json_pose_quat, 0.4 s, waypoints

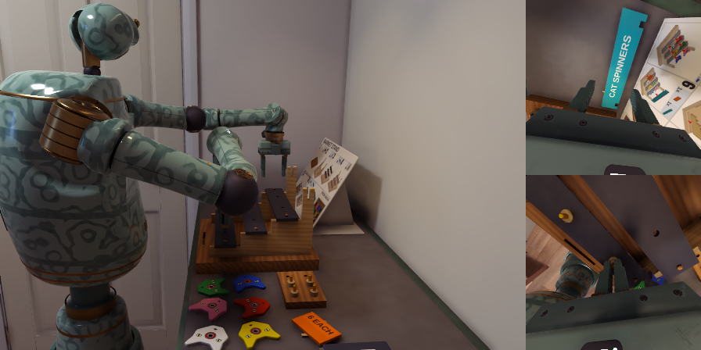R 357 -1 116, 0 0 -100, 79 -61 0, 5. L 590 348 152, 0 0 -100, 100 -9 0, 63. Base. Camera 202 -1038 504, 24 94 -24, 97 -24 2
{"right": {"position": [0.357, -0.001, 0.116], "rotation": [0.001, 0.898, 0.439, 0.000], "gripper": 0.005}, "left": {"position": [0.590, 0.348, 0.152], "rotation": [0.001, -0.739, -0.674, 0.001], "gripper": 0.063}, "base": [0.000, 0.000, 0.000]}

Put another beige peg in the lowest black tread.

{"right": {"position": [0.358, -0.001, 0.103], "gripper": 0.000}}
